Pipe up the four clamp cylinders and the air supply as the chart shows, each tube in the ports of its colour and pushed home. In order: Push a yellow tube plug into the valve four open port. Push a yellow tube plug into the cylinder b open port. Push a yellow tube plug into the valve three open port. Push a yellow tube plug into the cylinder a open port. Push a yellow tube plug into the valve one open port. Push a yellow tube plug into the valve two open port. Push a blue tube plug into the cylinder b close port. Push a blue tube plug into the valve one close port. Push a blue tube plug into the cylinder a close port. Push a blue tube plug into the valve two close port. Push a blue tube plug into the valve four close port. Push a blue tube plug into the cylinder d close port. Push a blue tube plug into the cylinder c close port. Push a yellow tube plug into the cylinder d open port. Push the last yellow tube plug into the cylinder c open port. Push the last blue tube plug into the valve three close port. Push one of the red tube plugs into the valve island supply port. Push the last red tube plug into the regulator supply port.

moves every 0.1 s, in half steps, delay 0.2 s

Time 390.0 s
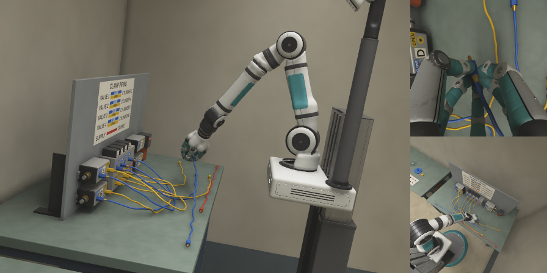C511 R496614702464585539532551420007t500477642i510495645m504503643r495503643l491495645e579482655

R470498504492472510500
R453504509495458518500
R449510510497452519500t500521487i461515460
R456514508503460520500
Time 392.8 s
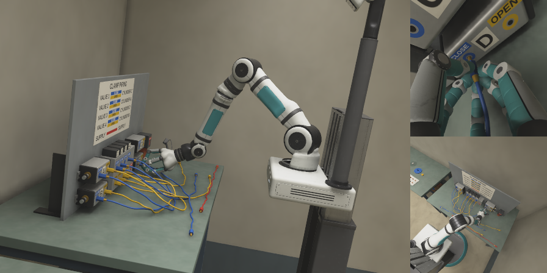C511 R453633708413548503547586482007t500477642i510495645m504503643r495503643l491495646e545511682

hold
R494498500
R490498501
R486498502
R486498502
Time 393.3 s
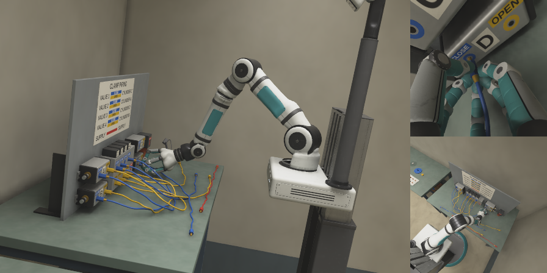C511 R452633708412548503547586482007t500477642i510495645m504503643r495503643l491495646e545512682

R484496502
R480498503
R478498504i461514461
R478498502
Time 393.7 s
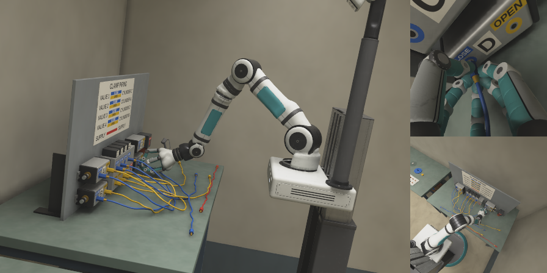C511 R451633708413548503547586482007t500478642i510496645m504503643r495504643l491496645e544512682

Rm477471463r523470463
Rt500520488
hold
hold
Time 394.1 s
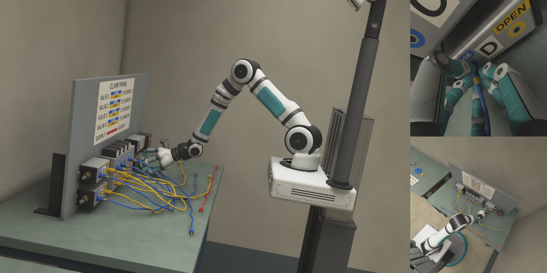C511 R449633708412548503547587482006t500479641i509497645m504504643r495504644l491496645e544513682

R488500501t500518490i466511467m480474469r521473468l535512466
R490500501t500508498i484505486m492490488r509489487l517506485
R494500500t500496504i509497499m508512501r493511500l491498499
R496500501t500491505i519494501m514520503r487520502l481494501
Rt500489506i517494502r488518504
Rt500489505r492512503
Rt500489505
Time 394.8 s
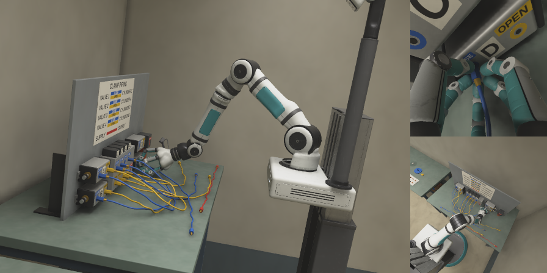C511 R449633708412548503547587482033t500476643i524493645m514519645r485520645l477492646e544512682

Rt500488505
Rt500488505
R502496499t500487505
R508492500t500486505
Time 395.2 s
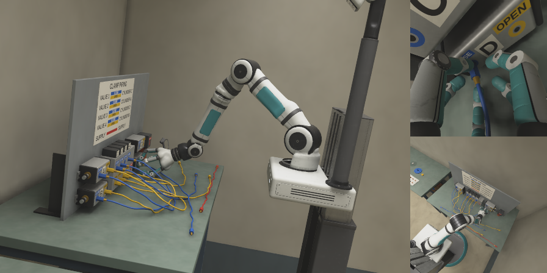C511 R449633708412548503547587482042t500474645i529491646m518524646r482524646l472490646e544512682

R516488500t500487504
R525486499
R535476499
R539462498t500504499
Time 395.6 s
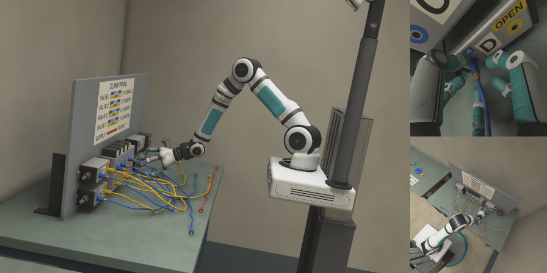C511 R454631708412548503547586482051t500461649i529491646m518524646r482524646l472490646e546510682

R539448500t500508497
R542438501t500508497
R550432501499508496500
R564430505497518488500
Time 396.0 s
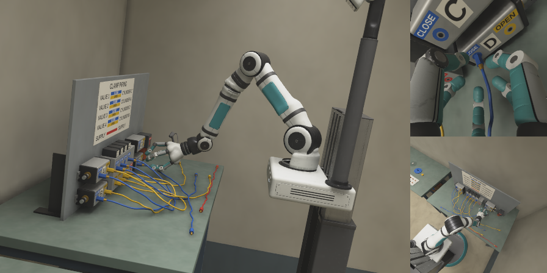C511 R461621708412548503547587482046t500467647i529491646m518524646r482524646l472490646e555501679

R577434516492534479500t500501500
R587444530488550470500
R590458542480564464500
R590472550471572462500
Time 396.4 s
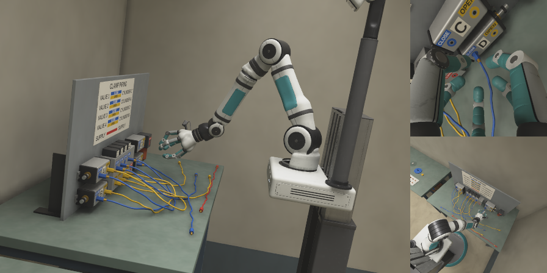C511 R480607714426563524553576461045t500469647i529491646m518524646r482524646l471490646e573486666

R588490555465576464500
R580504557461576465500
R572520557456574466500
R565534555452572468500
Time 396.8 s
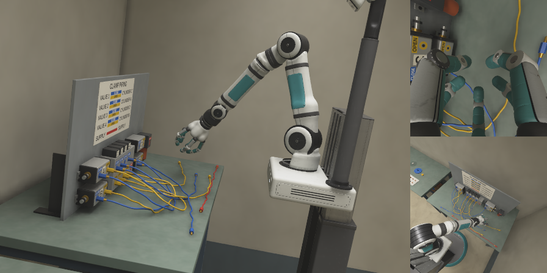C511 R498607725463586534535547419045t500469647i529491646m518524646r482524646l471490646e582482660

R553556550451566466500
R540572541452558468500
R526572526465540476500
R511558511479520485500
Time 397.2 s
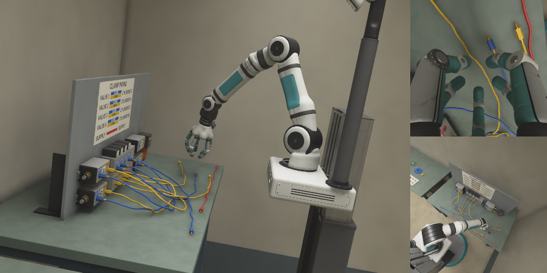C511 R510620734495599510499510401045t500469647i529491646m518524646r482524646l471490646e571489674

R505532503
R504510499498502499500
hold
hold
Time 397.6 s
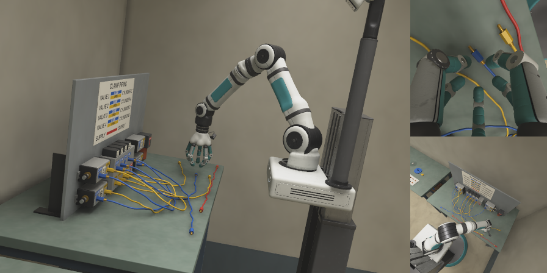C511 R511626735500600504494504400045t500469647i529491646m518524646r482524646l471490646e566495680

Rt500496500i494502500m496495500r503495500l505502500
hold
Ri495501500m497496500r503496500
hold
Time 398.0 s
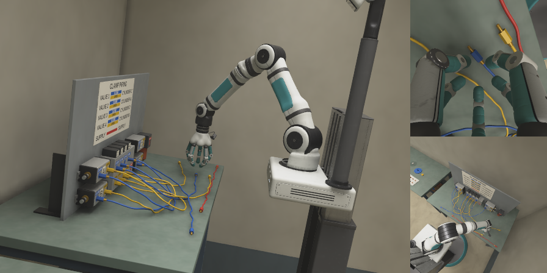C511 R511626735500600504494504400041t500466647i524492647m515521646r484521647l475492647e566495680

hold
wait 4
R502522499502496499500
R503544497502494499500
R503546497500494500500
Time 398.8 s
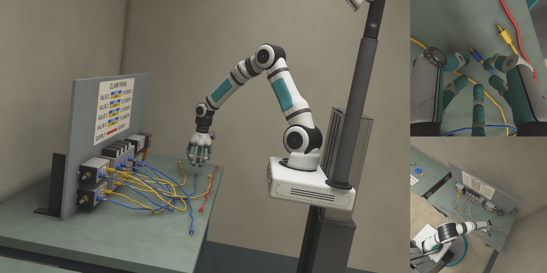C511 R511628735500600505495505400040t500466647i523492646m515520646r485520646l476492646e565495681

R503536497501496502500
R504526499
R504520499
R502514499
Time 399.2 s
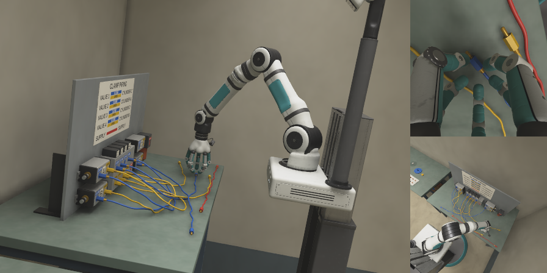C511 R511636734500600505499505400040t500466647i523492646m515520646r485520646l476492646e562499684

R502510499
R501504498
hold
hold
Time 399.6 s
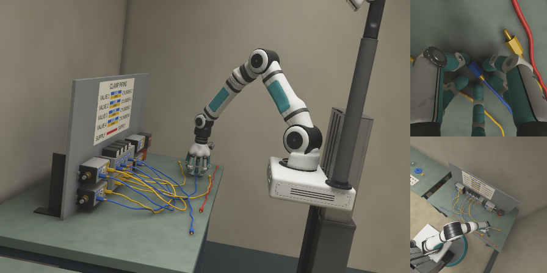C511 R511639735500600505498505400040t500465647i523492646m515520646r485520646l476492646e561500685

R502500499t500501500
hold
Rt500502500
hold
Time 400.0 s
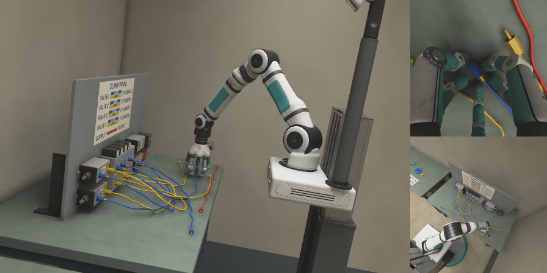C511 R511639734500600505499505400040t500465647i523492646m515520646r485520646l476492646e561500685

hold
hold
Rt500500499
Rt500499499
Rt500498499i496502500m497497500r503497500l504501500
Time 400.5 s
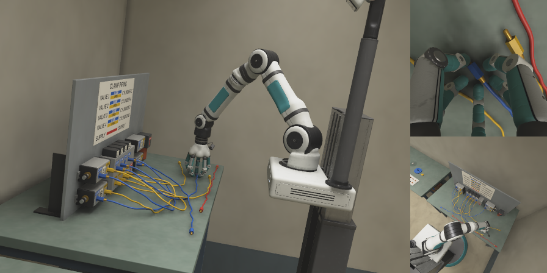C511 R511639734500600505498505400039t500467647i523492646m515520646r485520646l476492646e561500685

Rt500497500
Rm497497500r502497500l504501500
Rt500499501i497501500m498497500r502496500l504501500
Rt500501502m498496500r502496500l503501500
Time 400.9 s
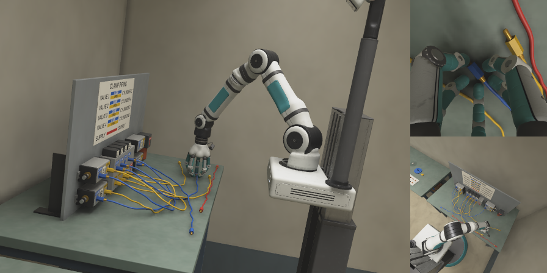C511 R511639734500600505499505400037t500465646i520494647m512518647r488518647l479493647e561500685

Rt500503502m498496500r502497500
Rt500504502i499500500m498497500r503497500
Rt500505500m498497500r502497500
Rt500503499m498498500
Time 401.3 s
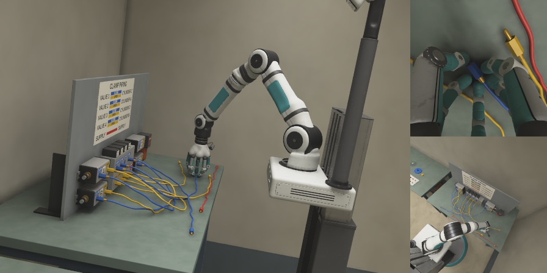C511 R511639734500600505498505400030t500466648i518494647m510514647r490514647l482494647e561500685

Rt500501497m497496499r502497499
Rt500495498m496496498r503496498
Rt500494498m495495498r505496498
Rm495496497
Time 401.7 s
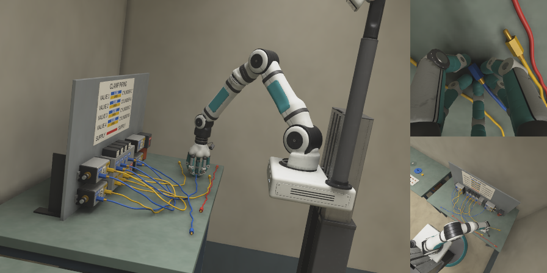C511 R511639734500600505499505400026t500466646i518494647m509512647r490511647l483494646e561500685

R502498499504500499500t500502501i498501500m499500500r501501500l502501500
R503496497518500499500t500502501i495501500l504502500
R503494495531500500500t500503501l505502500
R500494492535500499500t500505500i495502500l505502500
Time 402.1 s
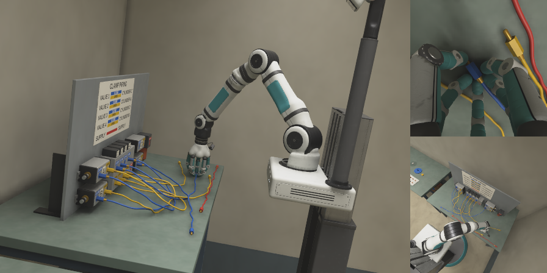C511 R511639735501600508498508400027t500464646i517495647m509510647r491510647l483494647e560499683

R500494492535500499500i499500499l501500499
R500496494533500499500t500505500i500500499l500500499
R500496494534500501500t500505500
R502494493534500501500t500501500i497501499m497498498r503498499l503500499
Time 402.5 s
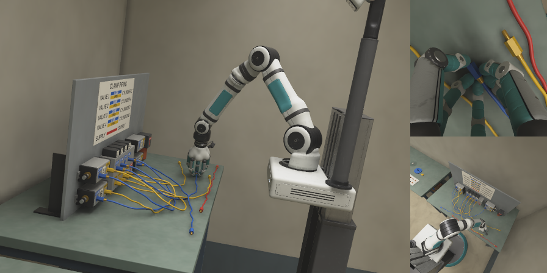C511 R511638734501594535499535406024t500469647i515495647m509511647r491511647l485496647e559497677

R502490493537500500500t500505497i490503495m493492494r507492495l510503495
R500490494539500500500t500509495i484505491m489486490r510487490l516505491
R499492496529500500500t500512494i481506488m487484488r512485488l519506488
Rt500508497i482506489r511487490
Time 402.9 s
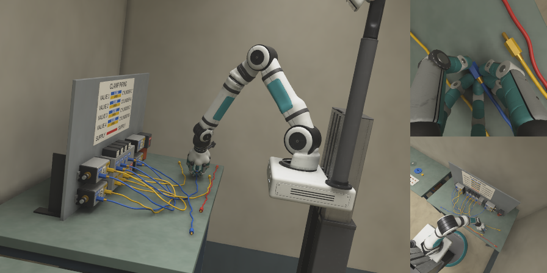C511 R511637733501583556499556417018t500473645i513496646m508509646r492509646l487495646e555497672

Rm491491492
hold
Rt500507498i481507488m490490491r510490491l519505488
R501494498510500499500t500516491i469510475m483480478r517480479l531509475
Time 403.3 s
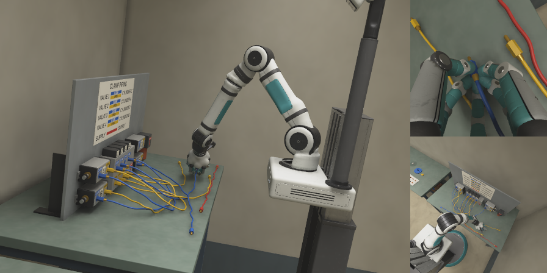C511 R511636733501578563499563422007t500478643i511496646m505503643r495504643l488497646e554498671

R501486496523500500500t500524484i461514461m477473465r522473466l540512461
R501478496523500502500i461514460m477473465r522473465
R501474498517500502500
R502476499
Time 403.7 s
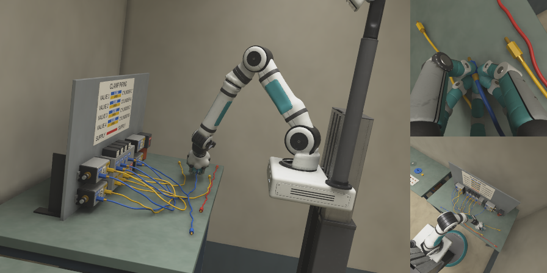C511 R511633733501570572499572430005t500480642i511496646m504502642r495503643l489497645e552499669

R502482499
R502488499
Rl539512461
hold
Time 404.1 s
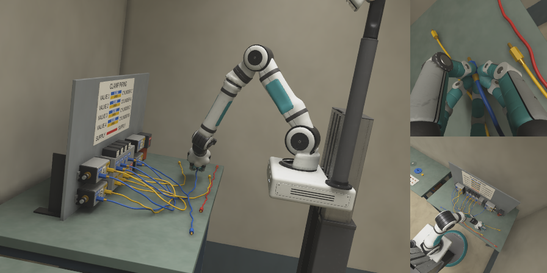C511 R511630732501567574499574433005t500480642i511495646m505502642r496503643l489497645e553497667

hold
hold
R501476498497498503500
R496450493493492504500
R486434481480478503500
